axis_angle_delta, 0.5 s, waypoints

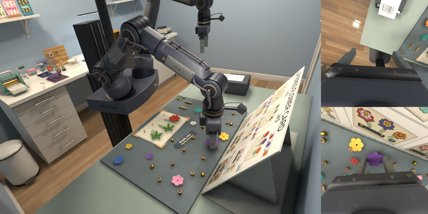R 592 -371 38, 0 0 -100, 17 -99 0, 49. L 469 162 228, 0 0 -100, 0 -100 0, 110. Base. Camera 653 -888 522, -37 76 -53, 92 36 -13

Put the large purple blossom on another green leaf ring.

right position: -5.9 1.6 3.6; rotation: 0.01 0.00 1.00 8.2; gripper: 4.7
left position: 0.0 0.0 0.0; rotation: -0.55 -0.83 0.03 0.2
base: 0.0 0.0 0.0
